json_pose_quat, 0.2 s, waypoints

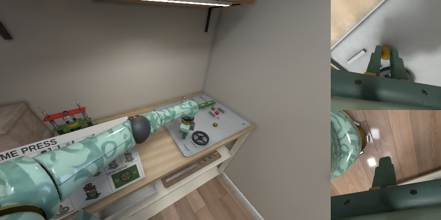R 151 -290 466, 19 -5 -98, 66 -73 17, 0. L 594 70 871, -1 0 -100, 100 -8 -1, 17. Base. Head 20 38. Camera 138 29 1415, 74 27 -61, 34 -94 0
{"right": {"position": [0.151, -0.290, 0.466], "rotation": [0.058, 0.927, 0.361, 0.082], "gripper": 0.000}, "left": {"position": [0.594, 0.070, 0.871], "rotation": [0.003, -0.734, -0.679, 0.003], "gripper": 0.017}, "base": [0.000, 0.000, 0.000], "head": [0.348, 0.662]}

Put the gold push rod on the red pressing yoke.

{"right": {"rotation": [0.059, 0.928, 0.359, 0.083]}, "left": {"position": [0.594, 0.070, 0.884], "rotation": [0.000, -0.730, -0.684, 0.001], "gripper": 0.014}}
